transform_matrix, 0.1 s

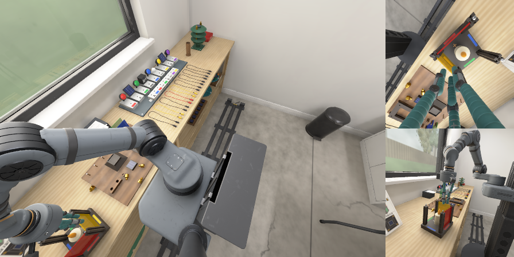R 388 327 158, 0 1 -100, 14 99 1, 19. Base. Camera -31 107 840, 23 -48 -85, -90 -43 0
matrix: -0.990 0.141 -0.004 0.388 0.140 0.990 0.009 0.327 0.005 0.008 -1.000 0.158; gripper: 0.019
base: 0.000 0.000 0.000

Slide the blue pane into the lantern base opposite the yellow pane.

matrix: -0.998 0.055 -0.004 0.395 0.055 0.998 -0.001 0.311 0.004 -0.001 -1.000 0.184
